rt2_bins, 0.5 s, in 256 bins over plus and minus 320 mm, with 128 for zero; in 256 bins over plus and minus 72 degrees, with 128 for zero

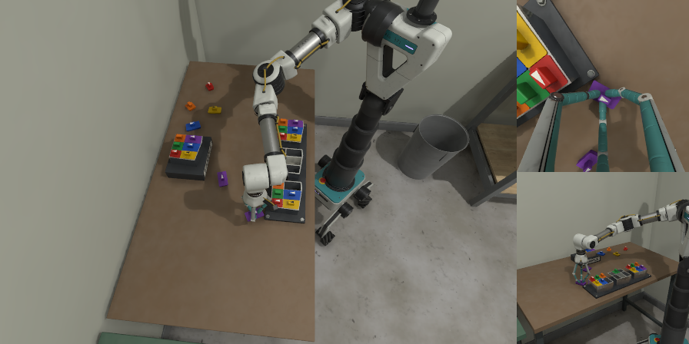R 664 -20 886, 0 0 -100, 94 -34 0, 12, tips 0 -12 198, 10 6 199, -12 6 199. Base. Camera 944 307 1946, -34 -37 -86, -74 67 0

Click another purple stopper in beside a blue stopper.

0 126 128 153 128 128 126 254 128 127 128 129 128 128 128 128 128 128 128 128
